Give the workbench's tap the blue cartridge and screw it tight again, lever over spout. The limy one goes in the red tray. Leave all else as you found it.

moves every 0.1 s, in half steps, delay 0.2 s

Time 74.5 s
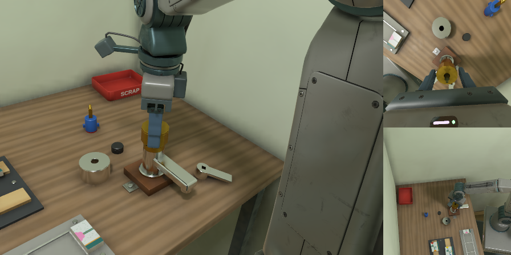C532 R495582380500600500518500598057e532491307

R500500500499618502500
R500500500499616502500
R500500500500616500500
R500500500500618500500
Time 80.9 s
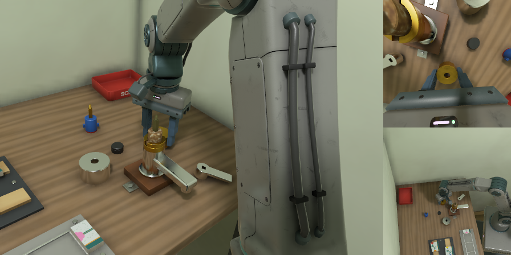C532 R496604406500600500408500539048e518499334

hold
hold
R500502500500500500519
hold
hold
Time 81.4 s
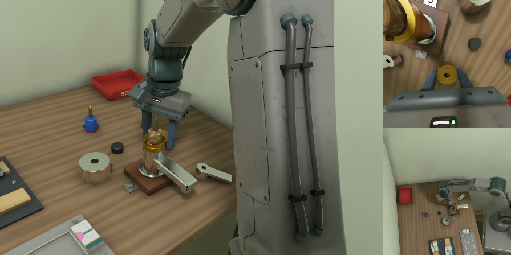C532 R496605406500600500408500539050e518500334

hold
R501488498
R501468498
R500442497499514502500
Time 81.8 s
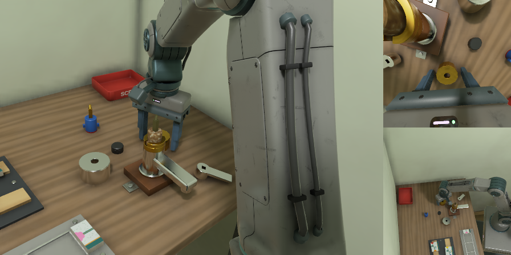C532 R496605406500600500408500539067e518499334

R498424496497536503500
R498412490493562505460
R497408485491588508460
R496410476491604511460
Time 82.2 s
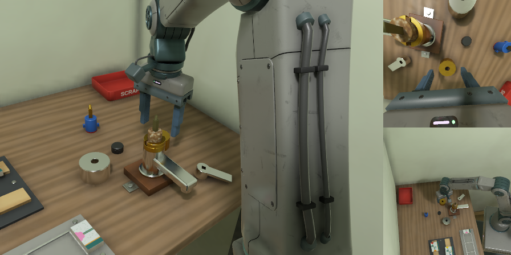C532 R496590405498600498419499559067e521497328

R496414466493608512500
R495418455494610513500
R496426445496610515500
R495444437497610516482
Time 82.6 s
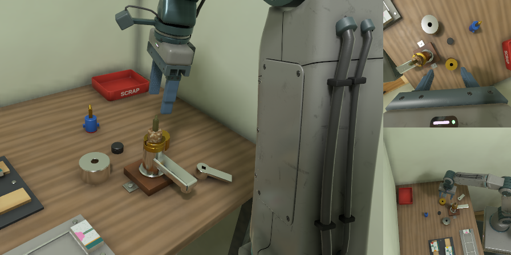C532 R495573398488599499481499598043e527493317

R495464429500610516500
R497490436503600513500
R499514450504580508500
R498540470503554505500
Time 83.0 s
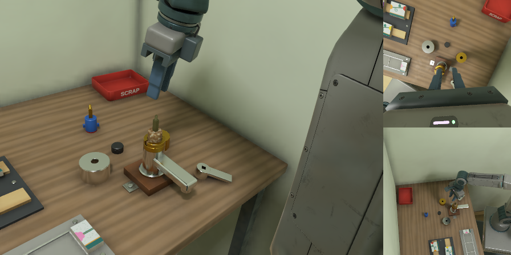C532 R494565385482598512553500585025e538490299

R499560489500526503500
R500562497
R500548503
R500528500
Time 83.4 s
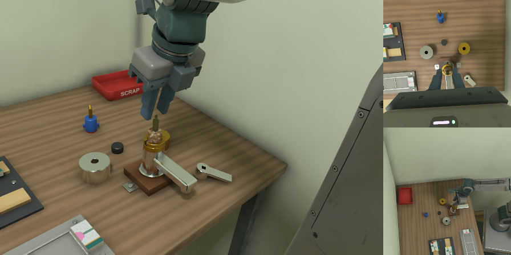C532 R494575381483597517572500569025e540490296

hold
hold
hold
R500500500500500500475
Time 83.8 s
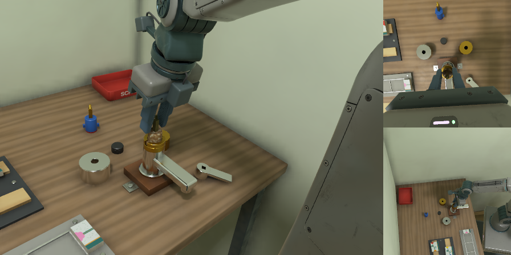C532 R494578381483597517572500569025e539490297

hold
hold
hold
R500498500
R500488500
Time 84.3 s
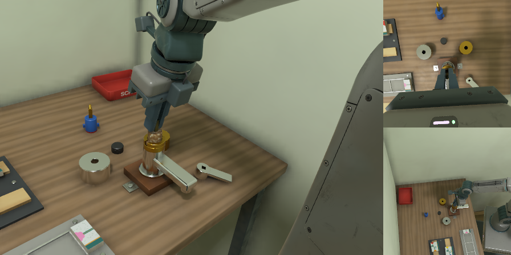C532 R494578381483597517572500569007e539490297

R500476500
R500466500
R499464504
R491468524
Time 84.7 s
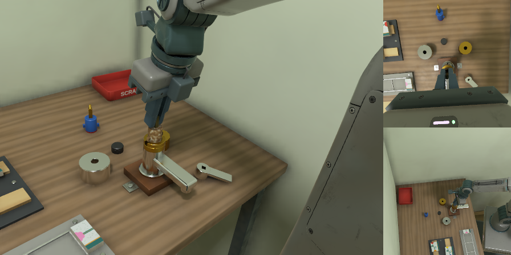C532 R494574381483597517572500569007e540490296

R481478549
R467494579500502500500
R460506601
R455516610
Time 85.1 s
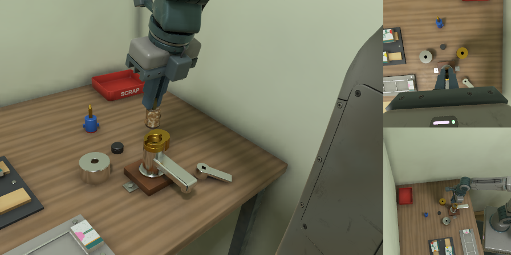C532 R490570390484597517572500569007e535490303

R455520610
R456522609502502501500
R455524610e435540594
R455526610
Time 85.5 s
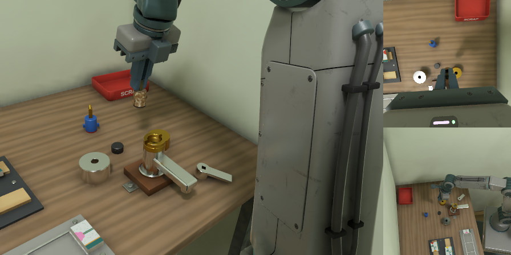C532 R481573412484597517573500569007e522495323

R453526609503502500500
R458526610
R456528609502502501500
R457528604
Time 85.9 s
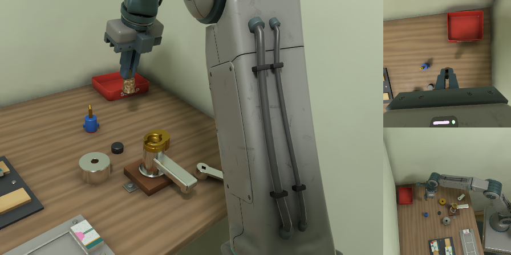C532 R472579435484597517574500568007e510506342

R459526598
R466522583502502501500
R473518565
R482510545
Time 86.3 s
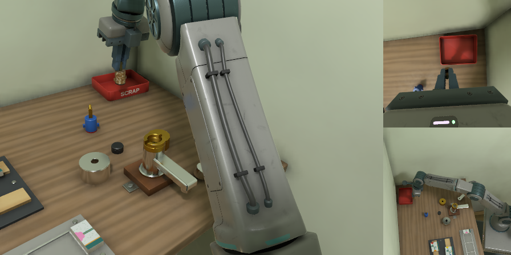C532 R464584455484597517574500567007e503523361

R489506527
R496504512
hold
hold
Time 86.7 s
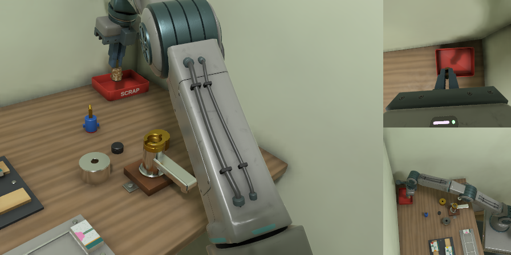C532 R462586461484597518575500567007e501532368

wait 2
R504502508
R507504516
R511512522
R511518519
